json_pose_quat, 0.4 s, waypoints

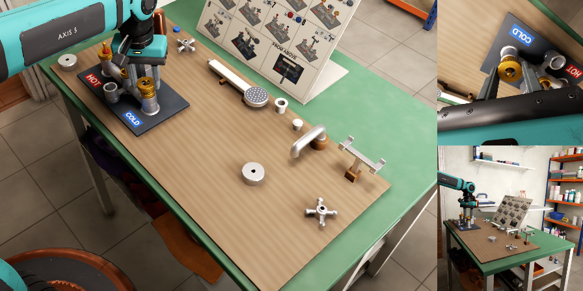R 523 180 106, 0 0 -100, -74 67 0, 41. Camera 198 -506 790, 39 49 -78, 79 -61 1
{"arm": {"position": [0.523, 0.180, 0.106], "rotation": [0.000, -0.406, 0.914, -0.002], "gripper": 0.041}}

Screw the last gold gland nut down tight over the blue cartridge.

{"arm": {"position": [0.524, 0.179, 0.101], "gripper": 0.031}}
